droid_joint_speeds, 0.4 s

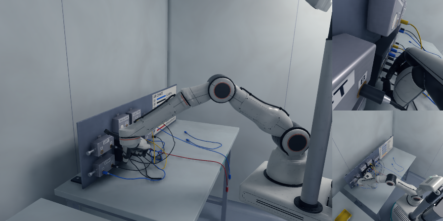R joints -38 50 75 -80 80 123, 736 278 892, 40 -4 -92, 30 -94 17, 0, tips 25 52 155, 26 78 157, 9 64 89, -15 62 79, -32 60 71. Torso joints 517. Base. Camera -176 1068 1471, 62 -74 -26, -76 -64 1

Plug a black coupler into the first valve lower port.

[0.01, 0.02, -0.04, 0.01, 0.02, -0.04, 1.00, 0.000, 0.000, 0.001, 0.000, 0.001, 0.001, 0.000, 0.000, 0.000, 0.000, 0.000, 0.000, 0.000, 0.000, 0.000, 0.000, 0.000, 0.000, 0.000]
